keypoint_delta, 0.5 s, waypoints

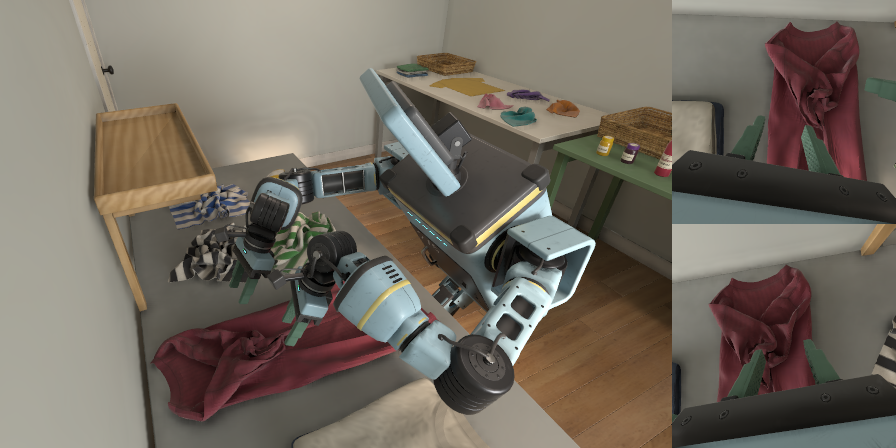R -225 654 691, -39 89 -24, -53 0 85, 53. L -94 640 564, -42 90 -9, -20 0 98, 51. Base. Camera 1611, 0 56 83, 100 0 0

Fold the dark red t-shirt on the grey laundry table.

R457531500483484482477485489 L447534474475487489480486490 B500500500
